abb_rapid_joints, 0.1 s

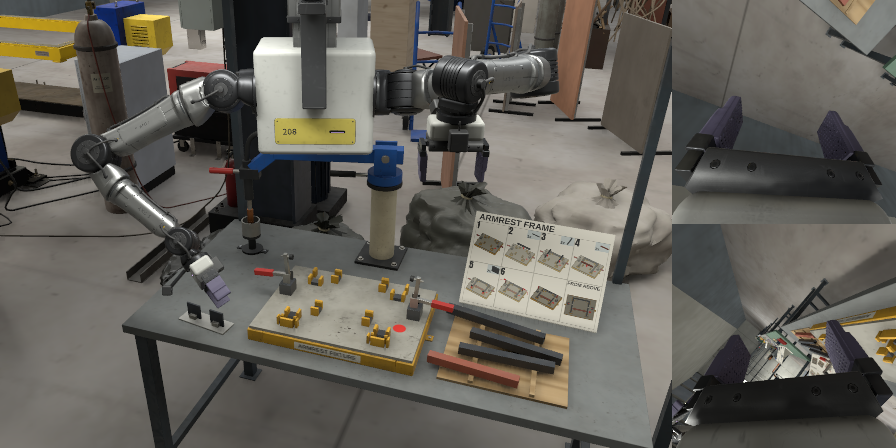R joints 21 68 -77 121 -1 -15 -18, 327 -230 277, 48 60 -64, -70 -18 -69, 94. L joints 115 44 -100 89 108 -97 44, 557 269 714, 0 0 -100, 0 100 0, 94. Torso joints 641. Base. Camera 1615 62 1157, -89 0 -46, -1 100 0
T_ROB_R: MoveAbsJ [20.8,68.3,-77.0,120.8,-1.4,-14.8,-18.0], vmax, fine, tool0;
T_ROB_R: g_MoveTo 94.0;
T_ROB_L: MoveAbsJ [114.6,44.0,-100.2,88.7,107.5,-97.5,44.3], vmax, fine, tool0;
T_ROB_L: g_MoveTo 94.0;
Set_torso [641.3];
Set_base [0.0,0.0,0.0];

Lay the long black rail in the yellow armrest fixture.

T_ROB_R: MoveAbsJ [14.0,71.6,-76.0,124.4,4.2,-24.4,-8.9], vmax, fine, tool0;
Set_base [-0.2,0.1,0.0];
